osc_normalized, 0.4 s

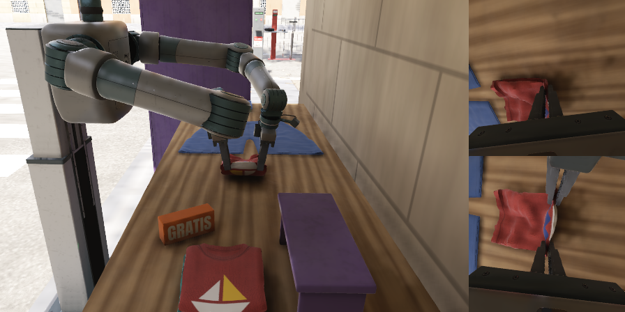R 467 31 61, 16 15 -98, -1 -99 -15, 8. L 586 29 63, -13 15 -98, -1 -99 -15, 8. Base. Camera 527 -1159 593, -3 92 -38, 100 3 1

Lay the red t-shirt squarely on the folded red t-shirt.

[0.001, 0.133, 0.314, -0.052, 0.000, -0.002, 0.89, 0.003, 0.132, 0.314, -0.049, -0.004, -0.001, 0.88, 0.000, 0.000, 0.000]
